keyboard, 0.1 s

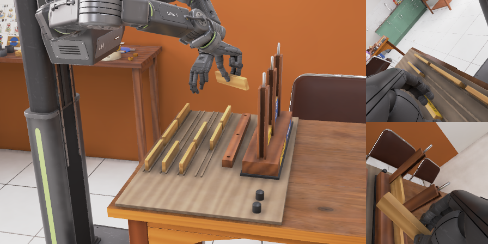R 123 443 1419, 19 98 -5, 85 -13 52, 6, tips 14 28 104, 20 47 106, 6 46 106, -9 36 47, -18 36 43. L 33 566 1691, 1 100 -2, 48 1 88, 30, tips 13 -18 104, 20 -60 106, 5 -60 105, -8 -34 56, -18 -32 50. Base. Camera 1479, -1 38 93, 100 3 0

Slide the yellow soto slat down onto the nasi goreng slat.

R> d7 r4 i1 e4 x6 L> a6 f3 w4 e4
